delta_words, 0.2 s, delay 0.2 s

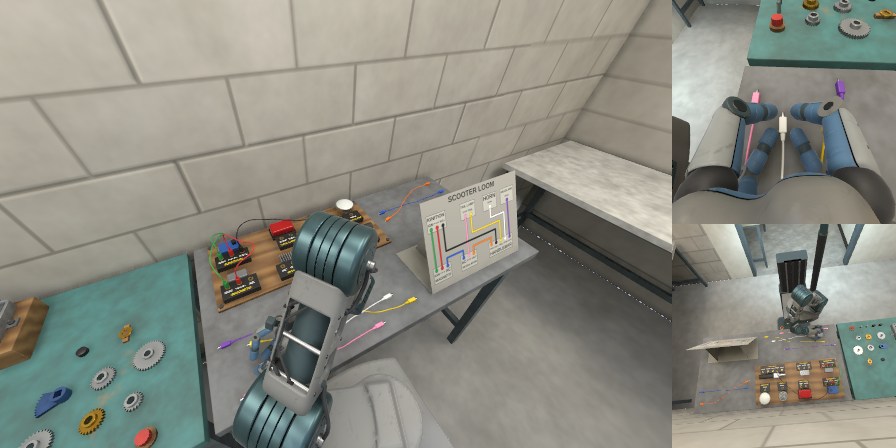R -183 676 229, -69 62 -39, 3 55 83, 32, tips 0 -25 157, 25 0 157, 0 26 157, -25 0 158. Base. Head -28 42. Camera 1555, 0 67 74, 100 0 0

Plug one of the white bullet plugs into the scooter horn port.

R down 3 tipaway 0 close 6t500505500i495500500m500495501r505500500
